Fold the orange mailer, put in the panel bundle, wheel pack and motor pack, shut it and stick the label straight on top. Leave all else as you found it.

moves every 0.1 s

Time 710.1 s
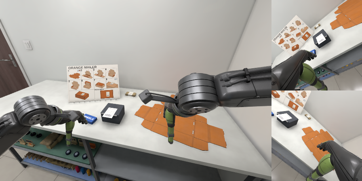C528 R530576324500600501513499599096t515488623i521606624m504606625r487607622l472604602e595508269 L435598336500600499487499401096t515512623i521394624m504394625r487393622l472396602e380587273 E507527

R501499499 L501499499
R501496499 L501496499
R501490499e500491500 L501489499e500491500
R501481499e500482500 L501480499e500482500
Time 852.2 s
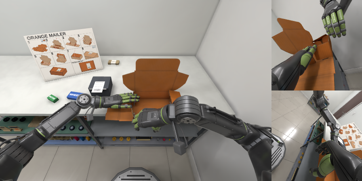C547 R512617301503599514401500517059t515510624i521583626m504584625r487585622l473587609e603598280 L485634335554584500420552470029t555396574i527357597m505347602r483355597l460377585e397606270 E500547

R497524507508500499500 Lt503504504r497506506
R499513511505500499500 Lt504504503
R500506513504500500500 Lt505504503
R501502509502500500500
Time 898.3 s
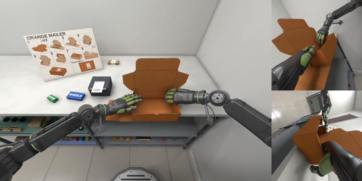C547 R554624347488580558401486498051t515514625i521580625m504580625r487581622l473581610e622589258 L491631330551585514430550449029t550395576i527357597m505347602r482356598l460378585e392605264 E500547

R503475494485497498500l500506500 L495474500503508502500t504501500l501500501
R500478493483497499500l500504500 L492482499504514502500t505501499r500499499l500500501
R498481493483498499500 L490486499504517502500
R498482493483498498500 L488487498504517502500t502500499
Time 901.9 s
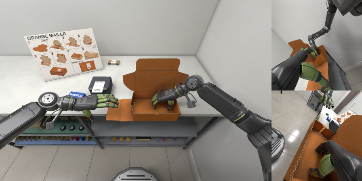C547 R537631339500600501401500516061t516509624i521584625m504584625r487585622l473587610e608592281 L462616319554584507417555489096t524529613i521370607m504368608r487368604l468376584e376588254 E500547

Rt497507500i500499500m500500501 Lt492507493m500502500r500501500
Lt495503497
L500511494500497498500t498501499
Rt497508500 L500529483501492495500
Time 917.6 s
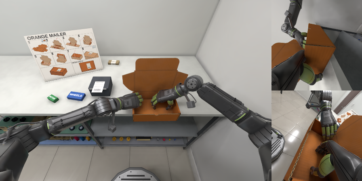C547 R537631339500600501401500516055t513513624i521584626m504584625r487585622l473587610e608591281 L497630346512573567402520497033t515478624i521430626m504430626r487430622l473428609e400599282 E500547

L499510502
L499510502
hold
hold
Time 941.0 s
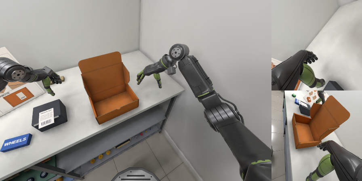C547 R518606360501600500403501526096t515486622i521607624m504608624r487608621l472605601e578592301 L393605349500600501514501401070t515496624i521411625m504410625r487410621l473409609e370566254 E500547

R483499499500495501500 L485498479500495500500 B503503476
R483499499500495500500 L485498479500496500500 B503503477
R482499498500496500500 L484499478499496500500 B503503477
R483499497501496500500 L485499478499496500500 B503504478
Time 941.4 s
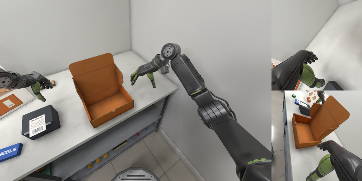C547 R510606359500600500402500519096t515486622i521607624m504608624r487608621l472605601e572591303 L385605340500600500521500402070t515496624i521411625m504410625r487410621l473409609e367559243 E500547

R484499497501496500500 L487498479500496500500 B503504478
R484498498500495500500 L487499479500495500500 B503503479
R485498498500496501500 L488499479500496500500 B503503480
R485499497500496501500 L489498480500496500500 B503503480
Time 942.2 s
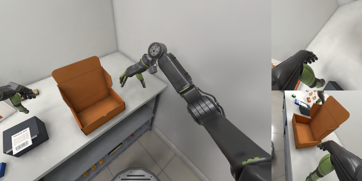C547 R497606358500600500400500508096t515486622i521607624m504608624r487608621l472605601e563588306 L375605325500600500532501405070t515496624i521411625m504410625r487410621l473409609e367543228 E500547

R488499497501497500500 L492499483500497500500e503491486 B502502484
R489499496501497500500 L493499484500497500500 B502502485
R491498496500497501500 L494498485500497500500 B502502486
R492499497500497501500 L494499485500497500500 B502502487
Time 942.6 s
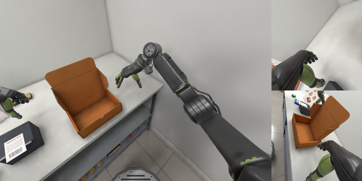C547 R492606357500600500400500503096t515486622i521607624m504608624r487608621l472605601e559588306 L372605318500600500537500407070t515496624i521411625m504410625r487410621l473409609e369539221 E500547

R491499497500497500500 L495499486500498500500 B502502488
R492499497500498500500 L496499487500498500500 B502502489
R493498497500498500500 L496498489500498500500 B501501490
R494499497 L497498490500498500500 B501501491
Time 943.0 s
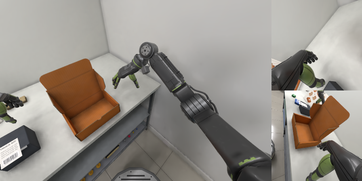C547 R488606356500600500400500499096t515486622i521607624m504608624r487608621l472605601e556587307 L369605312500600501540501408070t515496624i521411625m504410625r487410621l473409609e371535216 E500547

R495499497500499500500 L498498490 B501501492
R496499497500499500500 L498499492500499500500 B501501493
R497499498500498500500 L498499494 B501501494
R498499498 L499499494500499500500 B501501495
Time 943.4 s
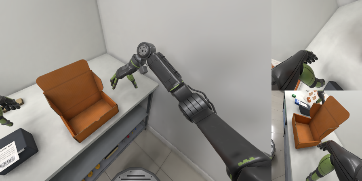C547 R485606355500600500400500497096t515486622i521607624m504608624r487608621l472605601e554586307 L368605309500600501541500409070t515496624i521411625m504410625r487410621l473409609e372533214 E500547

R498499498 L499499495 B500501496
L500498497500499501500
R500499498
L501498498500500500500
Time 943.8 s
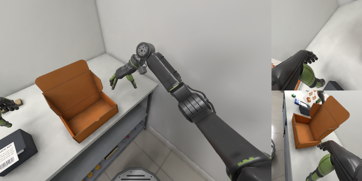C547 R485606355500600500400500497096t515486622i521607624m504608624r487608621l472605601e554586307 L368605308499600500542501409070t515496624i521411625m504410625r487410621l473409609e372532214 E500547

hold
hold
hold
E508498
E530493
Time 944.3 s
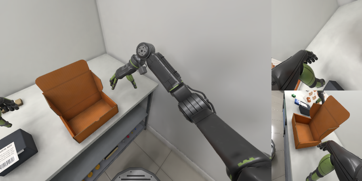C547 R486606355500600500400500498096t515486622i521607624m504608624r487608621l472605601e555586307 L368605309500600500542500409070t515496624i521411625m504410625r487410621l473409609e372532214 E500547

E563485
E595478
E619472
E627470
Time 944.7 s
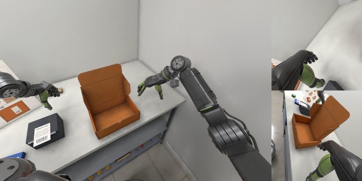C543 R520607353500600500403500525096t515486622i521607624m504608624r487608621l472605601e574587288 L395606341500600500515500401070t515496624i521411625m504410625r487410621l473409609e373533249 E516543

E620472
E597477
E563485
hold
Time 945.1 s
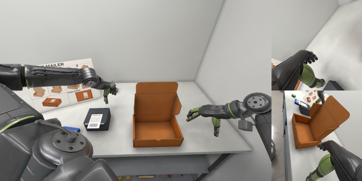C536 R580610325500600500429500570096t515486622i521607624m504608624r487608621l472605601e593590243 L465609378500600500464500407070t515496624i521411625m504410625r487410621l473409609e400536309 E546536

hold
hold
hold
hold
hold
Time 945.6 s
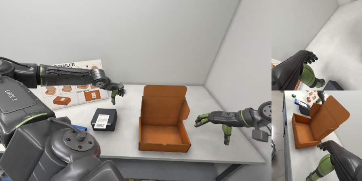C536 R584610322500600500432500573096t515486622i521607624m504608624r487608621l472605601e594590238 L472609379500600500460500408070t515496624i521411625m504410625r487410621l473409609e404536313 E549535

L500503521500496501500
L500508544501493502500
L500511552501492502500
L500510552501491502500
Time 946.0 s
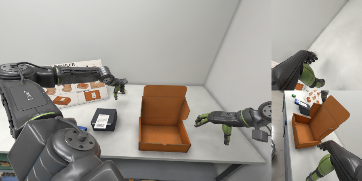C536 R584610322500600500432500573096t515486622i521607624m504608624r487608621l472605601e594590238 L471613397498600501469500405070t515496624i521411625m504410625r487410621l473409609e409544323 E549535

L500509552501491502500
L499508551501491503500
L499509551501491503500
L500509552502491503500
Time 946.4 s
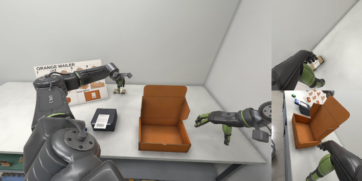C536 R584610322500600500432500573096t515486622i521607624m504608624r487608621l472605601e594590238 L471618420494600500482499402070t515496624i521411625m504410625r487410621l473409609e420560335 E549535

L500510552502491503500
L500509548501492503500
L500504528501495502500
L500500508
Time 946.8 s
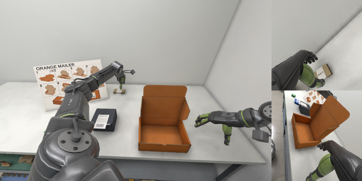C536 R584610321500600499432500573096t515486622i521607624m504608624r487608621l472605601e593590237 L471621437491600500491499400070t515496624i521411625m504410625r487410621l473409609e438572343 E549535

hold
L499497498
hold
hold
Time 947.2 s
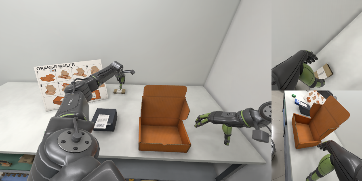C536 R584610321500600500432500573096t515486622i521607624m504608624r487608621l472605601e594590238 L471621437491600501491500400070t515496624i521411625m504410625r487410621l473409609e438572344 E549535

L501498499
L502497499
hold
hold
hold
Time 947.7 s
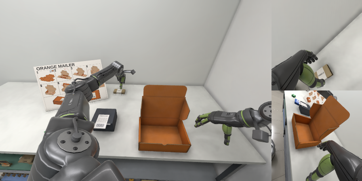C536 R584610322500600500432500573096t515486622i521607624m504608624r487608621l472605601e594590238 L471621437491600501491500400070t515496624i521411625m504410625r487410621l473409609e439572344 E549535

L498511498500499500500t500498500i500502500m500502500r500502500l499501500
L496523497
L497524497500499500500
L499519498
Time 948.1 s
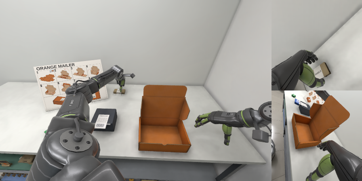C536 R584610322500600500432500573096t515486622i521607624m504608624r487608621l472605601e594590238 L470628437491600500492500400067t515495624i521412625m504412625r487411621l473413610e439574344 E549535

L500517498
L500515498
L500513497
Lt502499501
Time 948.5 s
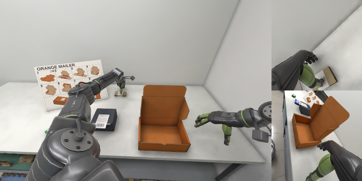C535 R584610322500600500432500573096t515486622i521607624m504608624r487608621l472605601e593591239 L470632438492600500493500400067t513494624i521412625m504412625r487411621l473414610e440576345 E549535

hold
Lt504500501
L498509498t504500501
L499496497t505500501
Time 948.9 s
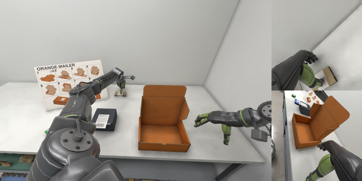C535 R584610322500600500432500573096t515486622i521607624m504608624r487608621l472605601e593590239 L470632438492600499493498400066t513494624i521412625m504412625r487411621l473414610e441576345 E549535

L500481494
L505473482503499500500e476483494
L509477470502498500500t499500500
L507487476
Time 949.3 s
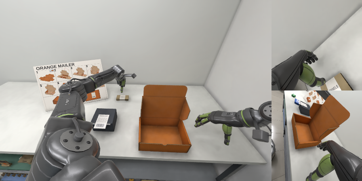C536 R584610321500600499432500573096t515486622i521607624m504608624r487608621l472605601e594590238 L473625430491600500494500400067t517494625i521413625m504412625r487411621l473414610e433570341 E549535

hold
Lt499500499
hold
Lt499500500
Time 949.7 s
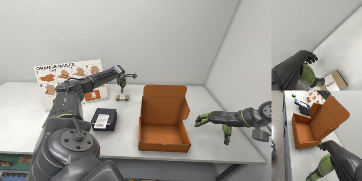C536 R584610322500600499432500573096t515486622i521607624m504608624r487608621l472605601e594590238 L473624428491600500494500400066t516494624i521413625m504412625r487411621l473414610e431570341 E549535

hold
L499497497
L499497497
hold
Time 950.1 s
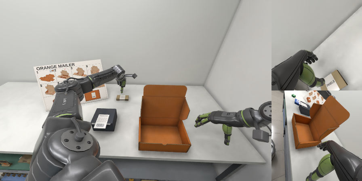C536 R584610322500600500432500573096t515486622i521607624m504608624r487608621l472605601e594590238 L473623428491600500494500400067t515494624i521413625m504412625r487411621l473414610e431569341 E549535

hold
L507495481500498500500
L514493465501497499500
L513497466501498500500
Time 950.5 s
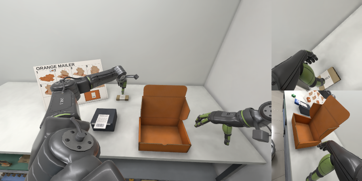C536 R584610321500600499432500573096t515486622i521607624m504608624r487608621l472605601e594590238 L476622420491600501497500400067t515494624i521413625m504412625r487411621l473414610e427567339 E549535

L509506475500498500500
L505516487
L501522496
L500523499
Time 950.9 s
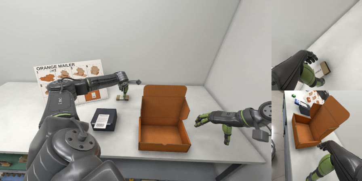C536 R584610322500600500432500573096t515486622i521607624m504608624r487608621l472605601e594590238 L478629414491600500499500400067t515494624i521413625m504412625r487411621l473414610e426567339 E549535

L500521499
L500513498
hold
hold
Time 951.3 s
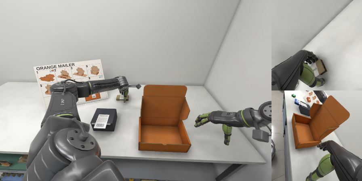C536 R584610322500600500432500573096t515486622i521607624m504608624r487608621l472605601e594590238 L478635414491600500499500400067t515494624i521413625m504412625r487411621l473414610e427569339 E549535

hold
hold
L500499499
L500499500
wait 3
Lt500495500i500506500m500505500r500505500l499501499
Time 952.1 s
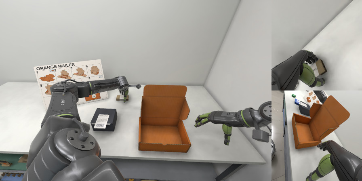C536 R584610322500600500432500573096t515486622i521607624m504608624r487608621l472605601e594590238 L478635415491600500499500400067t515494624i521413625m504412625r487411621l473414610e427570339 E549535

Ll499501499
Li500506500m500505500r500505500l500499499
Lt500496500i500506500m500505500r500505500
Lt500496500m500505500r500505500
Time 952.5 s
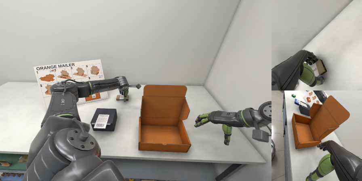C536 R584610322500600500432500573096t515486622i521607624m504608624r487608621l472605601e594590238 L478635415491600500499500400054t515489625i521420625m504419625r487418621l474417611e427570339 E549535

Lt500496500i500505500m500505500r500505500l499494498
Lt500496500i500505500m500505500r500505500l499492498
Lt500496500m500505500r500505500
Lt500501500i500499500m500505500r500505500
